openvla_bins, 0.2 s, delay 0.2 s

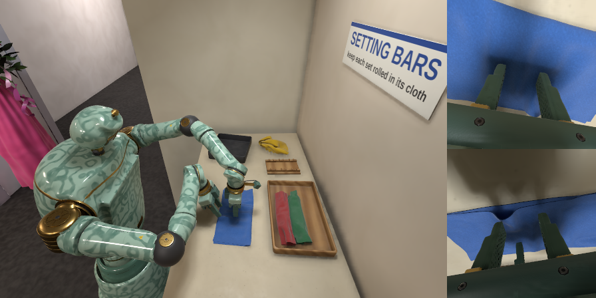R -21 256 938, 45 76 48, 6 -56 83, 43. L 55 257 944, 5 82 57, -13 57 -81, 40. Base. Camera 786, -5 -82 -57

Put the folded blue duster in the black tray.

128 128 129 129 129 128 106 128 128 128 128 128 128 94 128 128 128
